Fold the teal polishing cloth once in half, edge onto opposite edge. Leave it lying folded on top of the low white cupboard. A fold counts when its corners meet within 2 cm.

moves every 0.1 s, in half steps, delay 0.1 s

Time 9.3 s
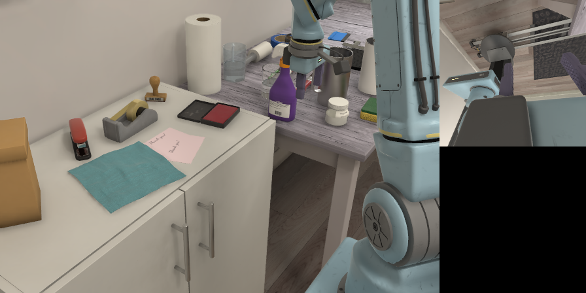C532 R542615486500600500558500581072e555516421

hold
R492502499
R479502496
R457506490500502500500
R433510486500504500500
R415514482500506500500
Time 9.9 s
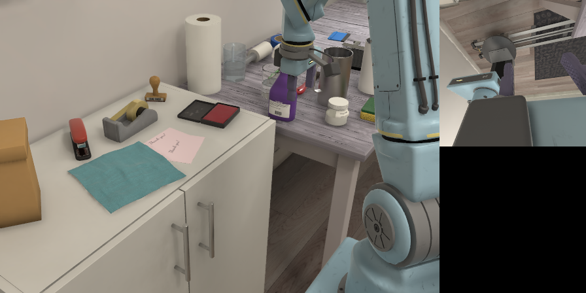C532 R535616484500600500559500580072e553516421

R405516482500506500493
R400516478500506500500
R396518479500506500489
R397518478
R397520478500504500491
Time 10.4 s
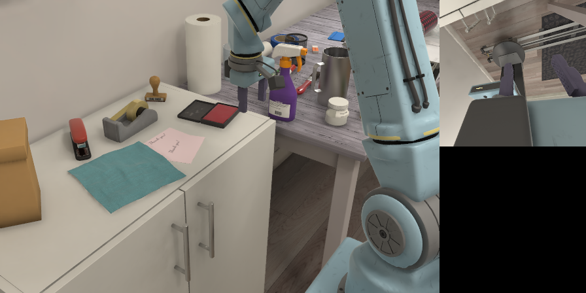C532 R508620479501600500564500577057e542519423

R400520478501506502500
R399522480500506503490
R399522480498506501500
R400522478500506500490
R400524478500506500500
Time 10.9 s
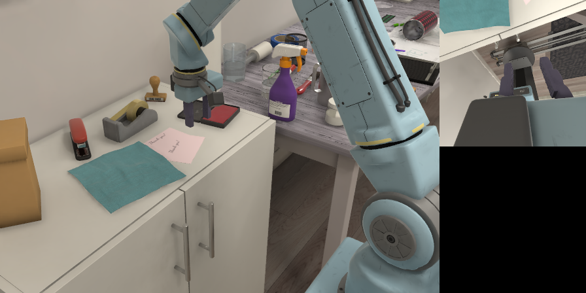C532 R481626474500600500568500574039e526526425

R401526480500506500491
R399530480501506502500
R400532478501506502492
R403534479500506500500
R404536480500506500500
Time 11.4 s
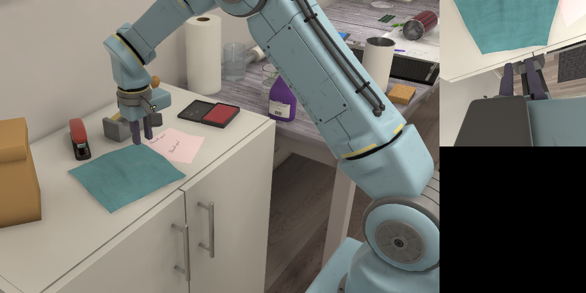C532 R454634468500600500572500570018e509537426

R407540481500506503500
R410546481500506503500
R417548483
R428548485500502500500
R449540489
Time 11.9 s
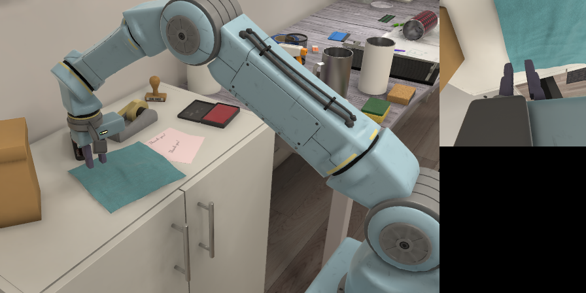C532 R429645464500600500575500567018e491555425

R470530493
R485516497
hold
hold
hold
hold
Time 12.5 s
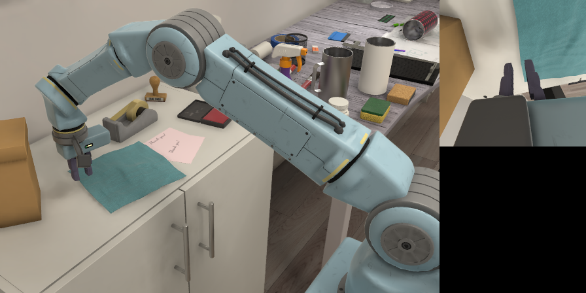C532 R423651462500600500575500566018e486564425

R501504502
R507522502
R511538504
R514542505
R511536504
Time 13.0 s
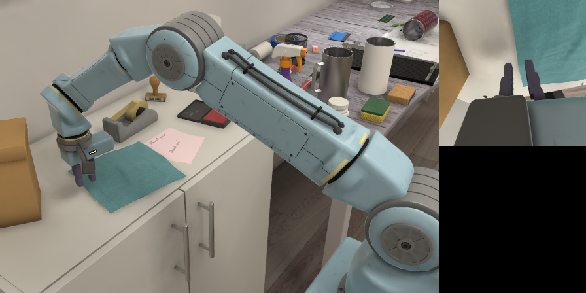C532 R425656463500600500575500566018e485565426

R507526502
R500518500
R500512500
R500510500
hold
R499508498
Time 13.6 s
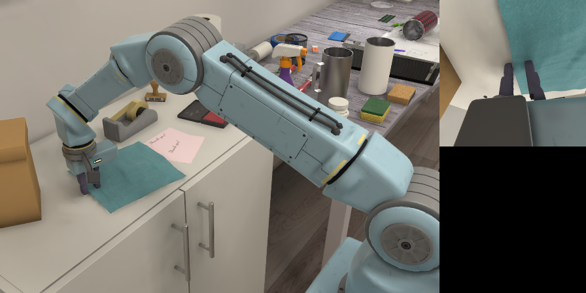C532 R426661464500600500575500566018e485567427

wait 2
R500508500498500501497
hold
R500506500498500501494
hold
R499506498500500500487
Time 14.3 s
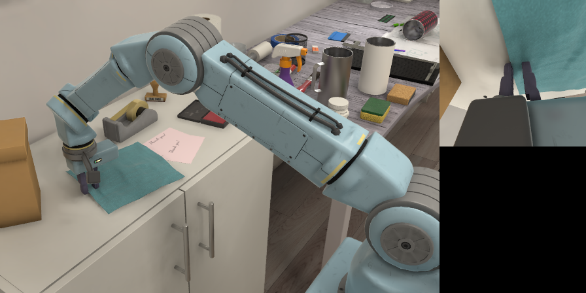C532 R426661464500600500575500566013e485567427

hold
hold
hold
hold
hold
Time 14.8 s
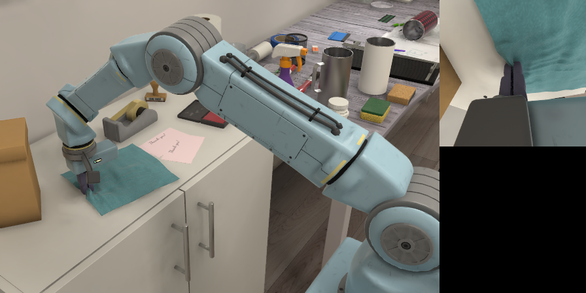C532 R426661464500600501575500566001e485567427

R500502500495500504500
R500502497492500509500
R502500499485500514500
R503496500482500519500
R504490505478500524500
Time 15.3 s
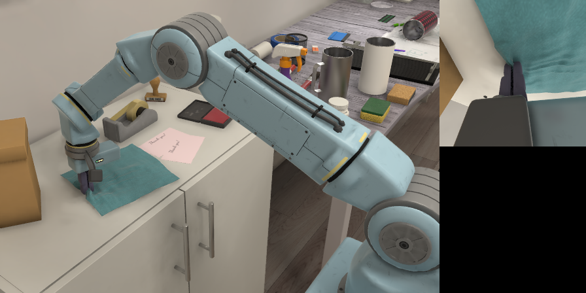C532 R426661463494600495575507566001e487566430

R505486504475500527500
R504486505474500528500
R504486505474500528500
R508484507476500528500
R512484509476500528500
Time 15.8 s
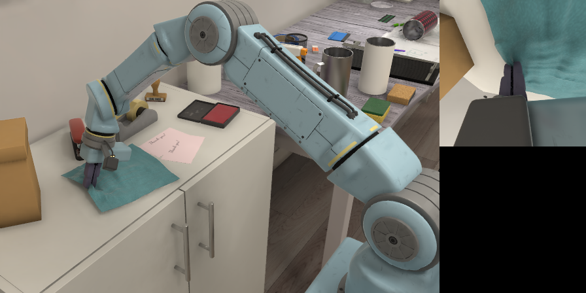C532 R427658464471592474569539561001e500564446

R515484513475500529500
R516486518474500528500
R523486523477500525500
R531490527481500522500
R545492539
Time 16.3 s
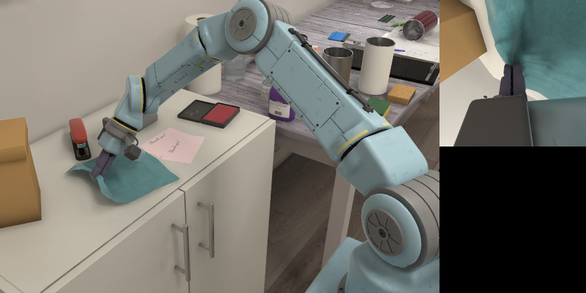C532 R431654468450574455556567549001e517569462

R557498552500500500500
R564502557507500492500
R565506558510500487500
R560510552512502486500
R554514547515502483500
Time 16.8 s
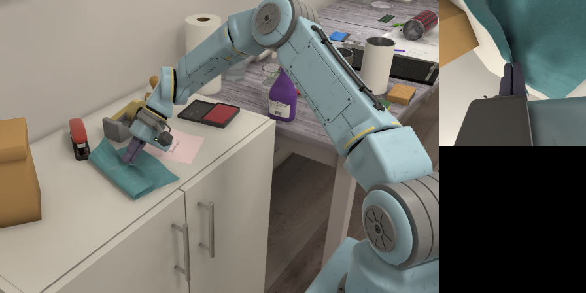C532 R446654481449574455556568548001e527569468

R543516540517500482500
R529516528514500482500
R519514515510500487500
R512508509507500492500
hold
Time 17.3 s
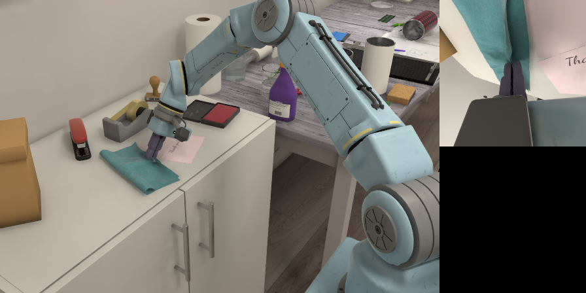C532 R457657490461585466565552556001e527565466

hold
R500500500
hold
hold
R500500500500500500511
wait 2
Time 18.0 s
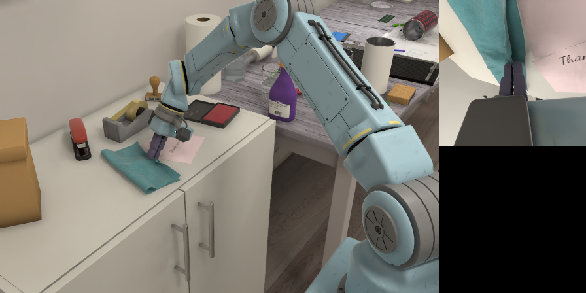C532 R458658491462586467565551556004e526565465

hold
hold
R505496506
R511490511502500499510
R522474516505500496500
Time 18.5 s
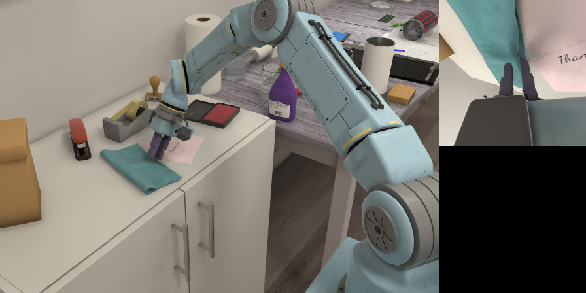C532 R458657492462586467565551556012e527565465

R530458512507500492524
R535440503510500487500
R535428493513498485516
R533422484515500483500
R533424480513500485513
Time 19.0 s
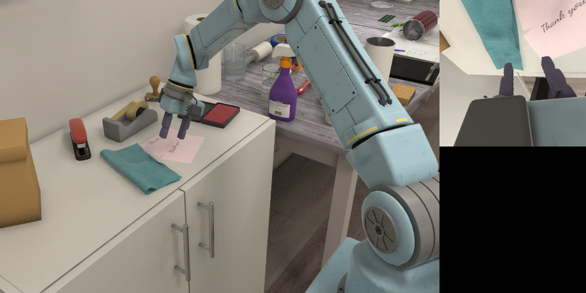C532 R467642493471592475570539561049e529552459

R527430479510500487500
R522442483507500490504
R516458488507498492500
R510474493
R505488496502500499500
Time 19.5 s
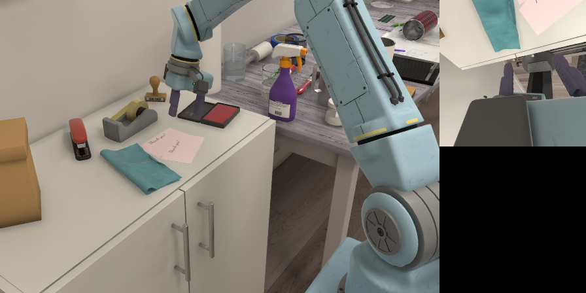C532 R473627488480596483573526563060e531537446

hold
hold
hold
hold
hold
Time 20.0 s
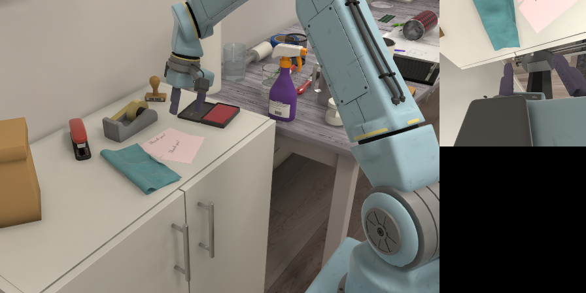C532 R474626488480597483573526563060e531536444

hold
hold
hold
hold
hold
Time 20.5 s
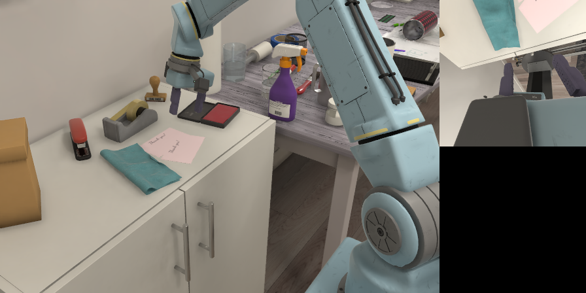C532 R473626488480597483573526563060e531536445

done
